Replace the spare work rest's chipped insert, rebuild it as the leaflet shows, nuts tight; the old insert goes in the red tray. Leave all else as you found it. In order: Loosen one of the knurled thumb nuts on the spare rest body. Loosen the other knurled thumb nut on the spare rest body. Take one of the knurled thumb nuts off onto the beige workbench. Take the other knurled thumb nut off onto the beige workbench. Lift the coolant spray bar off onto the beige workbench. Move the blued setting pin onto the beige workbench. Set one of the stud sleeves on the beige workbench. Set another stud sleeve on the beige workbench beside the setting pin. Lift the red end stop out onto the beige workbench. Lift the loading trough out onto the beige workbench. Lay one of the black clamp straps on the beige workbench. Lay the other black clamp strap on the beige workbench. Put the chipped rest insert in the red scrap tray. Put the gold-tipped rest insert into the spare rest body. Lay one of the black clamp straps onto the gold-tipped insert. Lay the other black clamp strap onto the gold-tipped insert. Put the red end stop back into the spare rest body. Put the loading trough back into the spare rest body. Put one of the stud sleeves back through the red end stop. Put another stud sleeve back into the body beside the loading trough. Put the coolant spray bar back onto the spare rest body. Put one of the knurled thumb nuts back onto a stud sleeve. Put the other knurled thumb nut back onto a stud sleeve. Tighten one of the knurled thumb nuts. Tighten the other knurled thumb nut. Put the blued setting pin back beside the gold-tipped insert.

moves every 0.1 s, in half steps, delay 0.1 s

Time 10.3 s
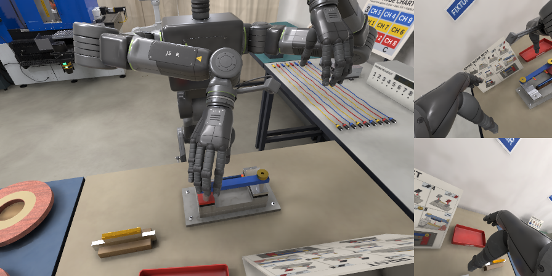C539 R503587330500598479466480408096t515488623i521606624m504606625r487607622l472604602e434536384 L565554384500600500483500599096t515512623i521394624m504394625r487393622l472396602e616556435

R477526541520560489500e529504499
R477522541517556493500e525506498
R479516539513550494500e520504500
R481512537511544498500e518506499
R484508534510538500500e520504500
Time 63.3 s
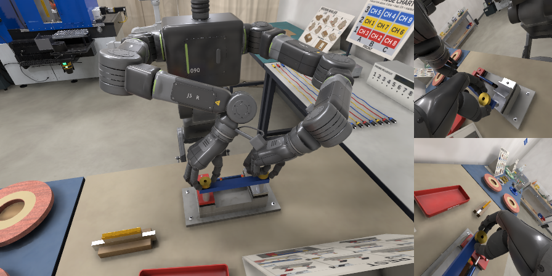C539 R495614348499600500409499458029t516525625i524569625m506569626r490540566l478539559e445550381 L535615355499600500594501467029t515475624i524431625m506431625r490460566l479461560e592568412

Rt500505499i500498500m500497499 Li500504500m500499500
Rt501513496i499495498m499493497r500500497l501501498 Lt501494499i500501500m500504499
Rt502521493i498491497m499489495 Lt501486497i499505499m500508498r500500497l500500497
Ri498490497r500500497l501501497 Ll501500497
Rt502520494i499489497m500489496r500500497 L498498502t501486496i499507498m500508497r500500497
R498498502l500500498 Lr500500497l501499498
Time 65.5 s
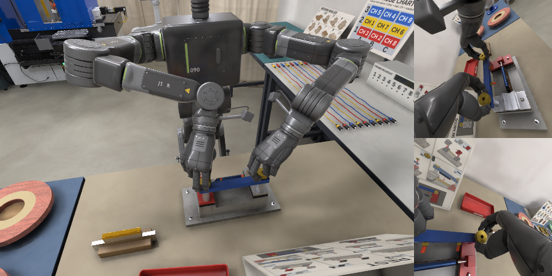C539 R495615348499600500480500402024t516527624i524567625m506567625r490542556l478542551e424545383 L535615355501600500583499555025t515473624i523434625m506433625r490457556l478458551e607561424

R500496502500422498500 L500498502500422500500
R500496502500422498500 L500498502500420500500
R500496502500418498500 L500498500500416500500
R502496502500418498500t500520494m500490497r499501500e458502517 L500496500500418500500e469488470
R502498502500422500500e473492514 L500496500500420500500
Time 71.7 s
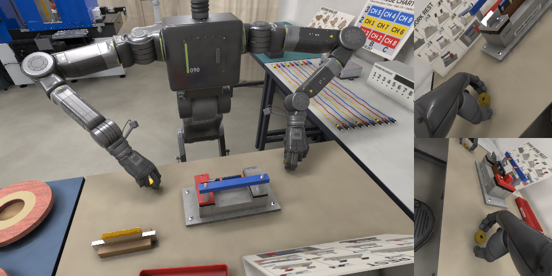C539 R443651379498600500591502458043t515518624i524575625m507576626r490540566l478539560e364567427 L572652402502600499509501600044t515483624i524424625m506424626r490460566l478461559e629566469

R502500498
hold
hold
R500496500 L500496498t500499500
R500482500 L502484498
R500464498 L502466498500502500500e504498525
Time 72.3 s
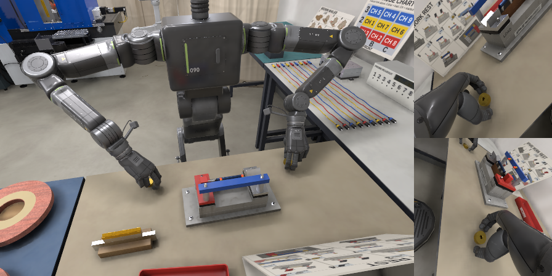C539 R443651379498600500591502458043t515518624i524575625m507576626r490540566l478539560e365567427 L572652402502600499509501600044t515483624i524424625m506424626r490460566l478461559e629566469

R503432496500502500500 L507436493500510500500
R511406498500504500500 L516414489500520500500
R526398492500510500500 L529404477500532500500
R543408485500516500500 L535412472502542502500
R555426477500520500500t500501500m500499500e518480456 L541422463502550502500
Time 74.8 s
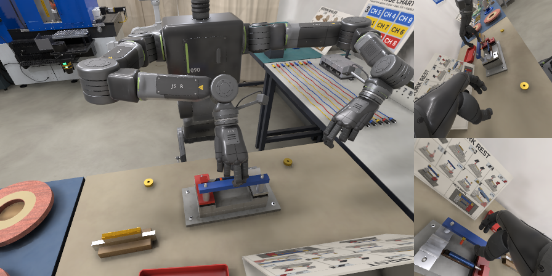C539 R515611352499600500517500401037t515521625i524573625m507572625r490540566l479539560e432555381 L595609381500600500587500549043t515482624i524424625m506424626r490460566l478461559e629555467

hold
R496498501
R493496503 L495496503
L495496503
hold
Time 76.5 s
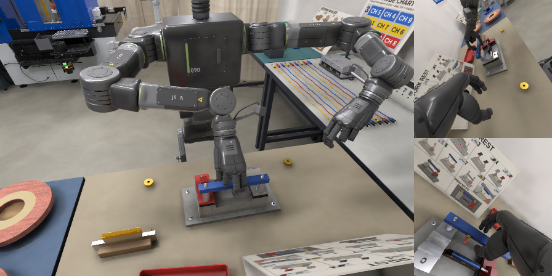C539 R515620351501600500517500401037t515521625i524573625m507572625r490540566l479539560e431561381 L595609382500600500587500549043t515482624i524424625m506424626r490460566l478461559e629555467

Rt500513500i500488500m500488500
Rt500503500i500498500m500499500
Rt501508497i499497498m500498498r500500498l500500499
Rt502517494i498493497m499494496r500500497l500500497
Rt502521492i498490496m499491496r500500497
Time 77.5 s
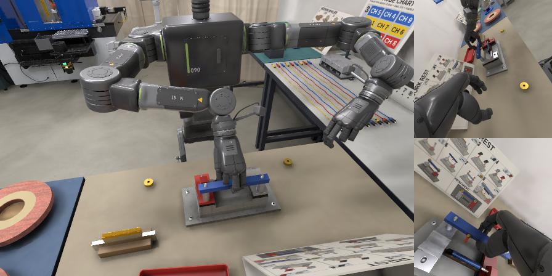C539 R515620351501600500517500402017t515531624i524563625m507563624r490540561l479539555e431561381 L595609382500600500587500549043t515482624i524424625m506424626r490460566l478461559e629555467

hold
Rr500501498l500501498
hold
R498492502
R498484502r499501499l500501499
R498478502
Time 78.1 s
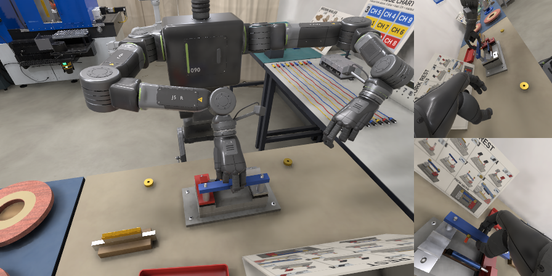C539 R515619351501600500517500401017t515531624i524563625m507563625r491541558l479540552e431561381 L595609382500600500587500549043t515482624i524424625m506424626r490460566l478461559e629555467

R498476502
R498480502r500501499l500501499
hold
hold
hold
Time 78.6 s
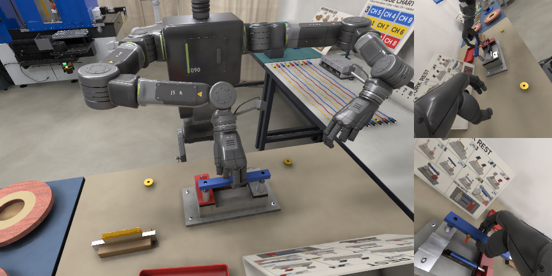C539 R515616351501600500517500401017t515531624i524563625m507563625r490542556l478542551e431559381 L595609382500600500587500549043t515482624i524424625m506424626r490460566l478461559e629555467

R496486501e500488500
R496476501e502484502
R498468502e504482501
R498470502e504486501
R498480502e504486501
Re502494500
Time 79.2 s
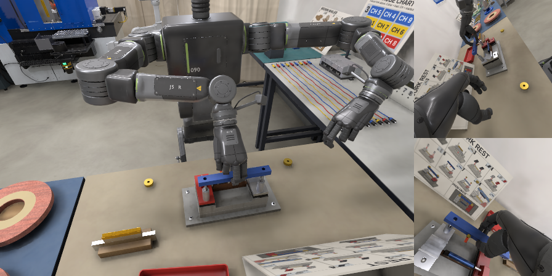C539 R515611351501600500517500401017t515532624i524563625m507563625r490542556l478542551e431556381 L595609382500600500587500549043t515482624i524424625m506424626r490460566l478461559e629555467

hold
R498496502
hold
R496498509
R494504521
R490512547t501519494r500501500
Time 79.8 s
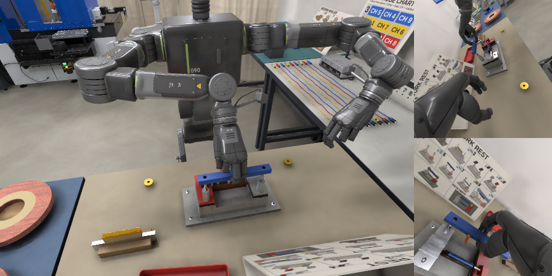C539 R515610352501600500517500401017t515532624i524563625m507563625r490542556l478542551e430555381 L595609382500600500587500549043t515482624i524424625m506424626r490460566l478461559e629555467

R484522576
R480530600498500502500
R478536614e509514497
R480544614 Le500494502
R481558608500500502500
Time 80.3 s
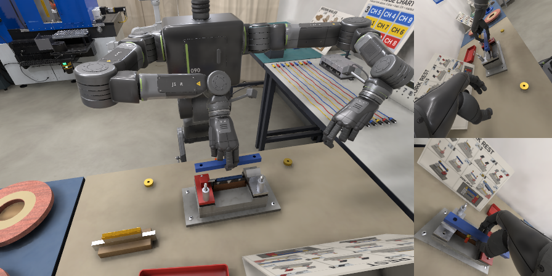C539 R512617371500600498517498401017t515531624i524563625m507563625r490543556l478542551e430558381 L595609382500600500587500549043t515482624i524424625m506424626r490460566l478461559e629556467

R484574589
R487602565
R491604539
R495594519e519562509
R497574508e513544508
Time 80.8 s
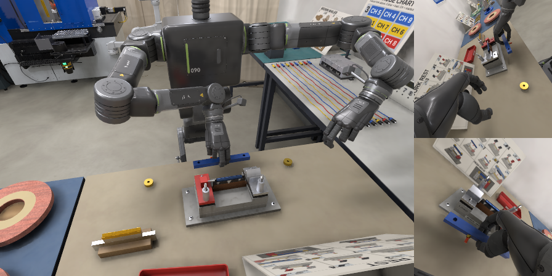C539 R509638390499600498517498401017t515531624i524563625m507563625r490543556l478542551e436572381 L595609382500600500587500549043t515482624i524424625m506424626r490460566l478461559e629555467

R498548502e509526506
R498528502500500500500
R498518502
R498512502t501510497i499495499m499495498
Rt499500500i500499500m500499500
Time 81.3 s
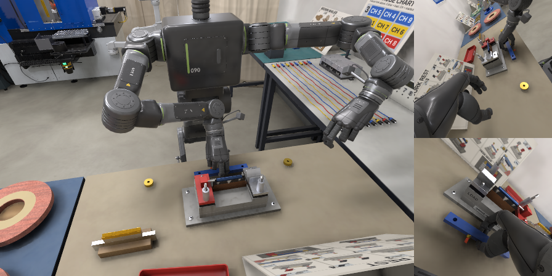C539 R508650391499600498517498401017t515531624i524563625m507563625r490543556l478542551e437579382 L595609382500600500587500549043t515482624i524424625m506424626r490460566l478461559e629555467

Rt500499500i500501500m500501500
Rt500499500i500502500m500502500
Rt500499500i500502500m500502500
Rt500498500i500503500m500503500
Rt500492500i500506500m500505500r500498503l500498503
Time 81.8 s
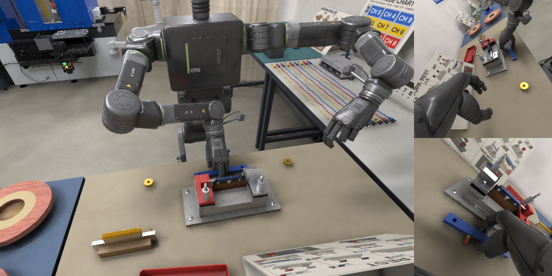C539 R508652391499600498517499401022t514529624i524565625m506566625r490543556l478542551e437580382 L595609382500600500587500549043t515482624i524424625m506424626r490460566l478461559e629555467

Rt501493500m500505500r500497504
Rr500498506l501498506
Rl500500504
Rl500500502
Rr500500502l500500502
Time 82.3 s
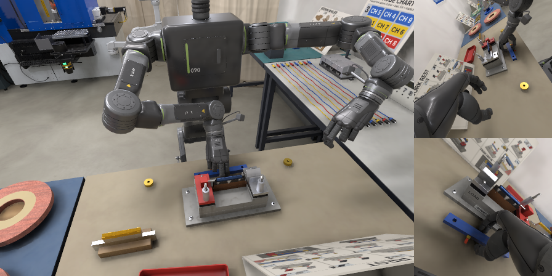C539 R508652391499600498517498401035t515522624i524571625m507571625r490540563l478540557e437580382 L595609382500600500587500549043t515482624i524424625m506424626r490460566l478461559e629555467

Rr500500502
Rr500500502
Rr500500502l501500501
R498496502 L494498501500498500500t500498500i500502500m500503500
R498482502l500500501 L480498498500492500500t500495500i500504500m500505500
R498464502l500499501 L458498495500484500500i500504500m500505500
R494432499e493460493 L423498486500470500500t500496500i500504500m500505500
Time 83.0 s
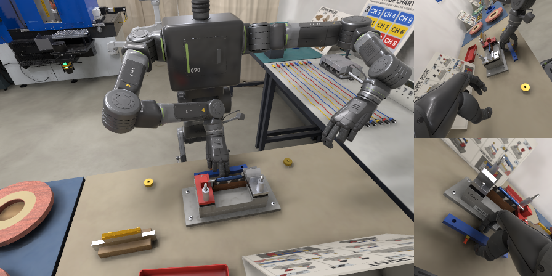C539 R508649391499600498517498401035t515522624i524571625m507571625r490540566l479540559e437579382 L593609381500600500585500553037t515479624i524427625m506428626r490460566l478461559e629555467

R487408496500496500500e481436491 L394500479500456498500t500496500i500504500m500504500
R470402489500488500500 L382500477500452500500i500504500
R453412479500480500500 L384500477498452500500i500501500m500502499
R436428472500472500500 L386502478498452500500t500491498i499504499m500505498r500500498l501500499
R423448466500466500500 L388500478500452500500t500499500i500501500m500501500r499500500l501500500
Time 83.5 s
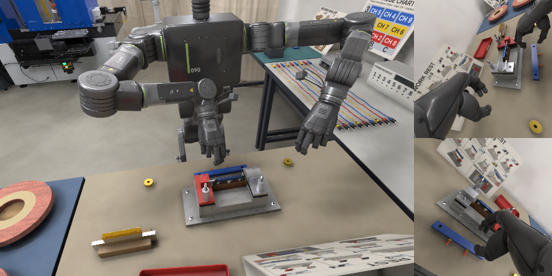C539 R502628388499600498527498404035t515522624i524571625m507572625r490540566l479539560e427565381 L567610376501600500560500580027t515475624i524432625m506433625r490460566l478461559e627550459

R414464460502462500500e351456553 L388500478500452500500t500493498i500504499m500503499r500500499l500500499e460492408
R401470454502458498500e338462579 L380502477500448500500t500503501i500499501m500497501r500500501l500500501e446508391
R393472451502452498500e340470602 L371502473498444502500e419504372
R391474450500452500500e361478609 L369500473498442502500i500498501e395492368
R395474451500452500500e392478603 L375500474498444500500e380490377
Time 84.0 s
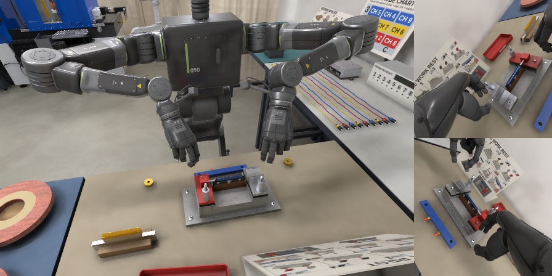C539 R478620377500600499559499420035t515522624i524571625m506572625r490540566l479539560e389554397 L537610369500600500520500598025t515472624i523433626m506433625r490460566l479461560e614548433

R402476454500456500500e421484590 L394516479498454500500e386500400
R410476456500458500500 L416534483498462500500
R414478458500460500500 L437548489500470500500
R414478458500458500500 L463544493500482500500
R412476458500456500500 L486538498
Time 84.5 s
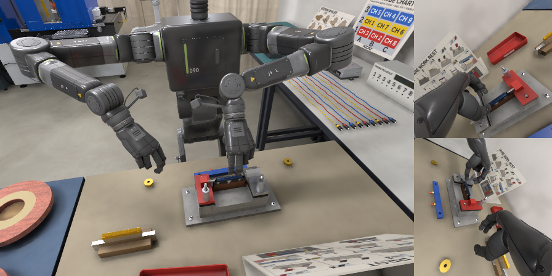C539 R453615365501600500584499446035t515522624i524571625m506572625r490540566l479539560e370552418 L513618364501600500485500599026t515473624i523433626m506432625r490460566l479461560e586550409

R410476458502456502500 L500524502498498502500
R408476457502456502500
R423478464500462500500 L502500502500500500500
R447484476500472500500
R473492489500484500500
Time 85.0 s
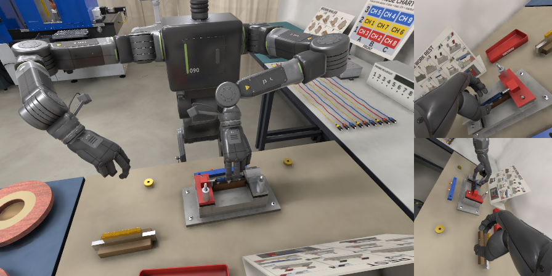C539 R432609354501600500598499478035t515522624i524571625m506572625r490540566l479539560e367555422 L512622364500600500483500599026t515473624i523433626m506432625r490460566l479461560e583554407

R492496499
hold
hold
hold
hold
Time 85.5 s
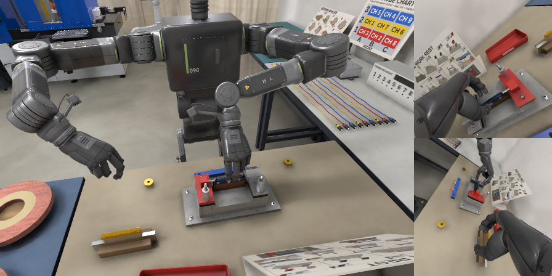C539 R429609353501600501598499483035t515522624i524571625m506572625r490540566l479539560e368555421 L512622364500600500483500599026t515473624i523433626m506432625r490460566l479461560e583553407

L502498502
R504498501 L504498503
L506498503
R506498503
hold
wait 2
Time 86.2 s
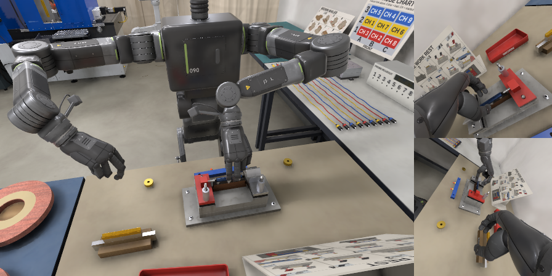C539 R430609353501600500598499483035t515522624i524571625m506572625r490540566l479539560e368555421 L513622364500600500483500599026t515473624i523433626m506432625r490460566l479461560e584553408

L502512502t500498500i500502500
L504526501500498502500t500499500i500501500m500502500
L504532503
R502496502 L502526502e496512497
L502516502
hold
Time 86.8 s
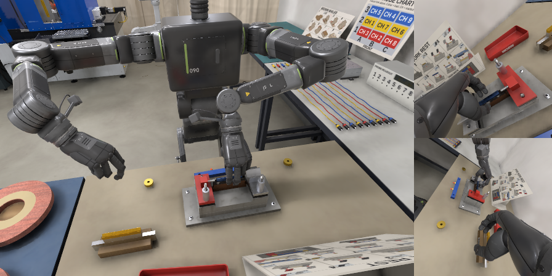C539 R430609353501600501598499483035t515522624i524571625m506572625r490540566l479539560e368555421 L513628364499600500483500598023t515472624i523434626m506434625r490460566l479461560e583557407

hold
Lt500498500i500504500m500503500
Lt500496500i500506500m500505500
Lt500496500i500506500
Lt500496500i500506500m500505500
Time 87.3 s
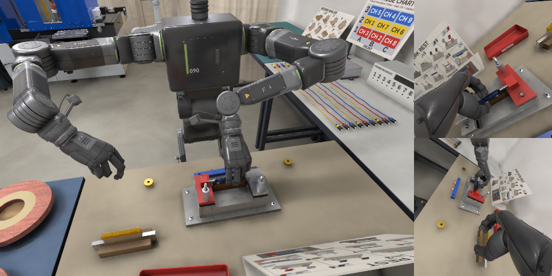C539 R430609353501600501598499483035t515522624i524571625m506572625r490540566l479539560e368555421 L513629364500600500483500598017t515469624i524438626m506438625r490460566l479461560e583557407

Lt500496500i500506500m500505500
Lt500496500i500507499m500505500
Lt500496500i500501499m501500500
Lt500497499i499504499m500502499
Lt500492497i499506498m500504498r500500498l500500498
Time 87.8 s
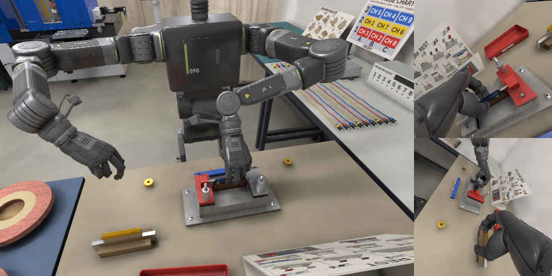C539 R430609353501600501598499483035t515522624i524571625m506572625r490540566l479539560e368555421 L513629364500600500482500598010t515466625i524442626m506441626r490460566l479461560e583557407

Lt501489496i498508497m499506497r500500497
Lr500500497l501500497
Lt501490497r500500497
Lm500505498r500500497l501499497
Lr500500497
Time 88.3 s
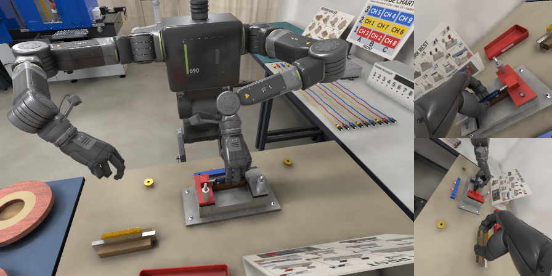C539 R430609353501600501598499483035t515522624i524571625m506572625r490540566l479539560e368555421 L513629364500600500482500598008t515465624i523443626m506443625r490460562l479461556e583557407

hold
Lr500499497l500500498
L502494502
L502486502
L502476502i499507498r500499498l500499498
L502468502
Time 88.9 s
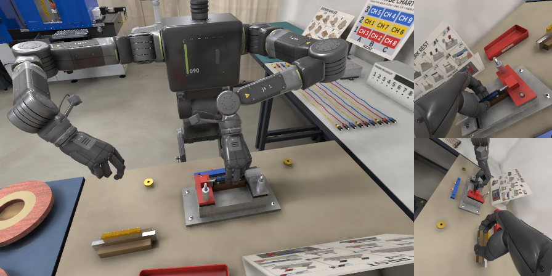C539 R430609353501600501598499483035t515522624i524571625m506572625r490540566l479539560e368555421 L513628364500600500483500598008t515465624i523443626m506443625r490459558l479460553e583557407

L502472502
L502482502r499499499l500499499
hold
hold
hold
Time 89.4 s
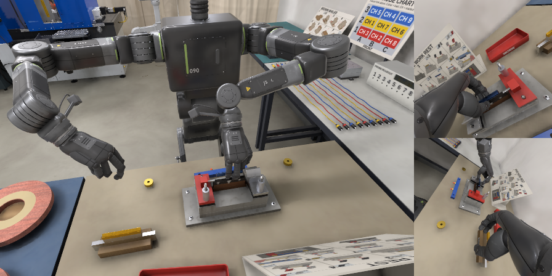C539 R430609353501600501598499483035t515522624i524571625m506572625r490540566l479539560e368555421 L513623364500600500483500598008t515465624i524443626m506443625r490458556l478458551e584554408

L504480503
L507462505
L525438510499500504500e527464519
L548432517499500506500e553462536
L577454524498500510500e580480555
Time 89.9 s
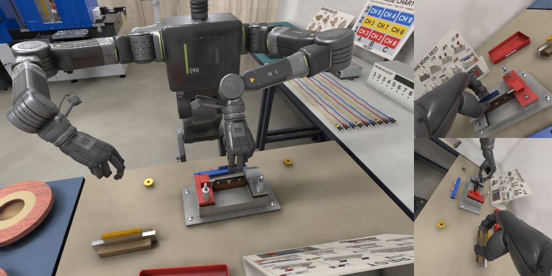C539 R430609353501600501598499483035t515522624i524571625m506572625r490540566l479539560e368555421 L516615365498600500482500598008t515465624i524443626m506443625r490458556l478458551e586551409

L594494531498500512500e597508570
L602518532498500514500e597524580
L602532532498500514500e594534590
L598538532498500512500e585534594
L592546531498500512500e574534596
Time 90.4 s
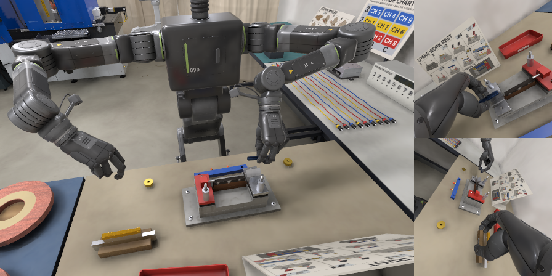C539 R430609353501600500598499483035t515522624i524571625m506572625r490540566l479539560e368555421 L539616371488599497482500598008t515465624i524443626m506443625r490458556l478458551e610552428

L581558526498500512500
L569574522498500510500
L550590517499500506500
L530596511499498504500
L515590507e496540497
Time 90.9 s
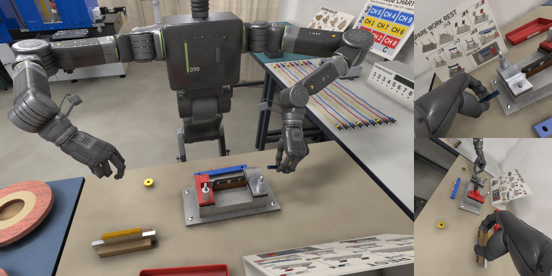C539 R430609353501600500598499483035t515522624i524571625m506572625r490540566l479539560e368554421 L556634377480598496483500598008t515465624i524443626m506443625r490458556l478458551e623562447

L506576503
L500552502
L500528502
L500516500
L502512500t501492497i499505498m500503498r500499500
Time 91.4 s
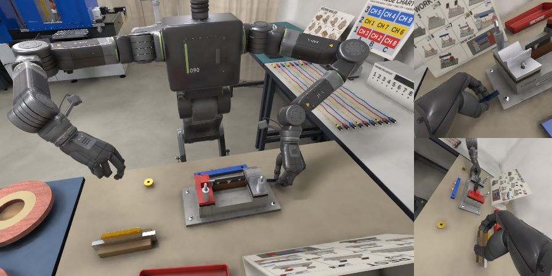C539 R430609353501600500598499483035t515522624i524571625m506572625r490540566l479539560e368555421 L557649377479598496482500598008t515465624i524443626m506443625r490458556l478458551e622570446

L500506502t500497499i500502499m500501499
Lt500501500i500499500m500499500r500501500
L500498502t500501500i500498500m500499500r500501500
Lt500502500i500498500m500498500
Lt500502500i500497500m500497500
Lt500505500i500493500m500494500r500500501l500501501
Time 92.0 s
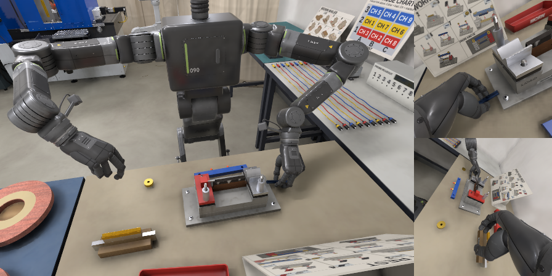C539 R430609353501600500598499483035t515522624i524571625m506572625r490540566l479539560e368555421 L557651377479598496482500598012t515468624i524441626m506441625r490458556l478458551e621571445

Lt500504500r500502503
Lt500502500r500501506l501502505
Lr500501504l501501503
Lr500500503l501501506
Lr500500502
